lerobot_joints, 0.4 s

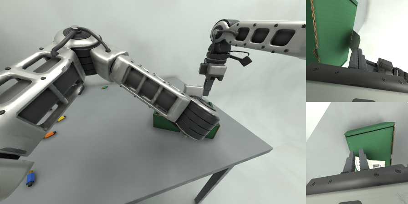R joints 114 7 -108 51 -64 93 -53, 557 -66 142, 2 0 -100, -100 -6 -2, 12. L joints 112 11 -108 119 -143 96 25, 485 5 140, 94 5 -34, 34 1 94, 0. Torso joints 304. Base. Head 18 34. Camera 125 27 346, 79 26 -55, 31 -95 0
{"right_j1.pos": 113.7, "right_j2.pos": 7.2, "right_j3.pos": -107.7, "right_j4.pos": 50.9, "right_j5.pos": -63.6, "right_j6.pos": 93.4, "right_j7.pos": -52.5, "right_grip.pos": 11, "left_j1.pos": 111.6, "left_j2.pos": 11.2, "left_j3.pos": -107.6, "left_j4.pos": 119.1, "left_j5.pos": -142.7, "left_j6.pos": 96.4, "left_j7.pos": 25.0, "left_grip.pos": 0, "t1.pos": 303.7, "forward.pos": 0.0, "left.pos": 0.0, "turn_left.pos": 0.0, "pan.pos": 17.9, "tilt.pos": 33.7}

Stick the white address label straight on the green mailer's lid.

{"right_j1.pos": 111.8, "right_j2.pos": 0.5, "right_j3.pos": -107.5, "right_j4.pos": 46.2, "right_j5.pos": -63.3, "right_j6.pos": 92.6, "right_j7.pos": -50.4, "right_grip.pos": 11, "left_j1.pos": 112.7, "left_j2.pos": 7.4, "left_j3.pos": -113.6, "left_j4.pos": 121.1, "left_j5.pos": -142.6, "left_j6.pos": 96.7, "left_j7.pos": 33.1, "left_grip.pos": 0, "t1.pos": 305.0, "forward.pos": 0.0, "left.pos": 0.0, "turn_left.pos": 0.0, "pan.pos": 17.9, "tilt.pos": 33.7}
